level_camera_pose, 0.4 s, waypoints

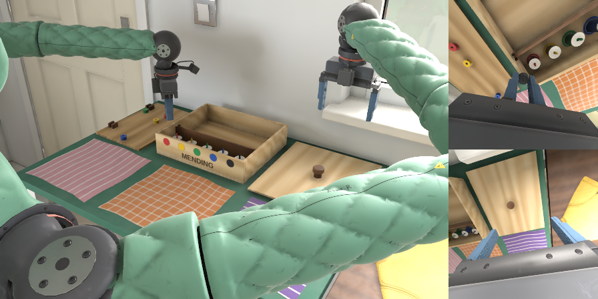R 296 438 964, 0 100 0, 84 0 -54, 110. L -165 559 1195, -1 100 0, 21 0 -98, 20. Base. Camera 671, 0 50 87, 100 0 0
R574609491500600500584500446110 L459640549499600500521500402020 B500500500

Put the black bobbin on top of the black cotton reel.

R574610491 L493640525500600500521500402014
